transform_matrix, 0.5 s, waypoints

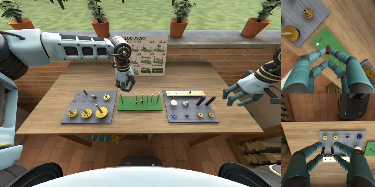R 359 -408 207, 0 0 -100, 0 100 0, 29, tips 19 -22 131, 19 22 131, -19 22 131, -19 -22 131. L 474 77 158, 0 1 -100, 72 -69 -1, 6, tips 19 10 131, 19 -12 131, -19 -7 130, -19 5 130. Base. Head 0 52. Camera 129 -1 551, 61 0 -79, 0 -100 0
right matrix: -1.000 0.000 -0.003 0.359 0.000 1.000 0.000 -0.408 0.003 0.000 -1.000 0.207; gripper: 0.029; thumb: 0.019 -0.022 0.131; index: 0.019 0.022 0.131; middle: -0.019 0.022 0.131; ring: -0.019 -0.022 0.131
left matrix: 0.692 0.722 0.002 0.474 0.722 -0.692 0.012 0.077 0.010 -0.007 -1.000 0.158; gripper: 0.006; thumb: 0.019 0.010 0.131; index: 0.019 -0.012 0.131; middle: -0.019 -0.007 0.130; ring: -0.019 0.005 0.130
base: 0.000 0.000 0.000
head: 0.001 0.907

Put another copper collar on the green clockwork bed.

right matrix: -1.000 0.000 -0.001 0.359 0.000 1.000 0.000 -0.408 0.001 0.000 -1.000 0.207; thumb: 0.019 -0.023 0.131; index: 0.019 0.023 0.131; middle: -0.019 0.023 0.131; ring: -0.019 -0.023 0.131
left matrix: 0.569 0.822 -0.001 0.457 0.822 -0.569 0.004 -0.059 0.003 -0.003 -1.000 0.156; gripper: 0.000; thumb: 0.019 0.002 0.127; index: 0.019 0.002 0.126; middle: -0.019 0.004 0.126; ring: -0.019 -0.007 0.125
